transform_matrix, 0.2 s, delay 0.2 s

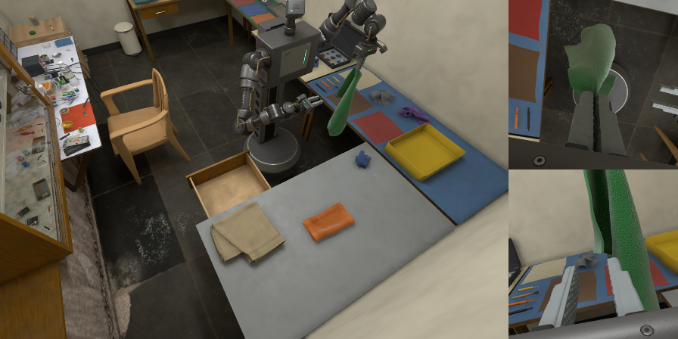R 426 -32 1098, 11 99 0, 99 -11 0, 31. L 486 133 1287, 0 0 -100, -7 -100 0, 3. Base. Camera 1195 -944 2038, -48 30 -83, 52 85 1
right matrix: -0.003 0.994 0.107 0.426 0.000 -0.107 0.994 -0.032 1.000 0.003 0.001 1.098; gripper: 0.031
left matrix: 0.997 -0.073 -0.001 0.486 -0.073 -0.997 0.004 0.133 -0.001 -0.004 -1.000 1.287; gripper: 0.003
base: 0.000 0.000 0.000

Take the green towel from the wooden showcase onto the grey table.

right matrix: -0.001 0.999 -0.041 0.444 -0.002 0.041 0.999 0.011 1.000 0.002 0.002 1.093
left matrix: 0.997 -0.077 -0.001 0.486 -0.077 -0.997 0.003 0.133 -0.001 -0.003 -1.000 1.287; gripper: 0.000
base: 0.000 0.000 0.001
